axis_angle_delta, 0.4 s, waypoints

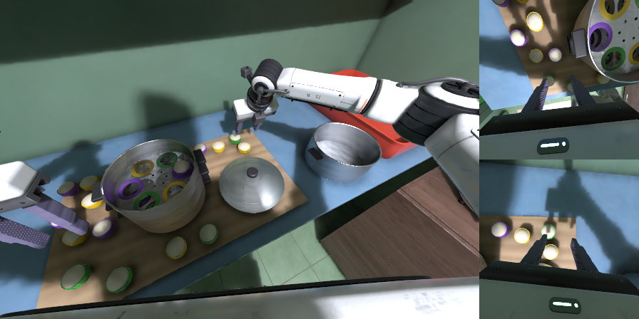R 627 -66 96, 42 11 -90, 25 -97 0, 62. L 262 339 155, -6 -2 -100, 29 -96 0, 57. Base. Head -4 50. Camera 147 -5 490, 64 -4 -77, -7 -100 0

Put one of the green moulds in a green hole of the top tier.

right position: 2.0 4.2 -1.1; rotation: -0.01 0.30 0.96 5.8
left position: -5.6 3.4 -6.9; rotation: -0.20 0.50 0.85 15.7; gripper: 6.2
base: 0.0 0.0 0.0
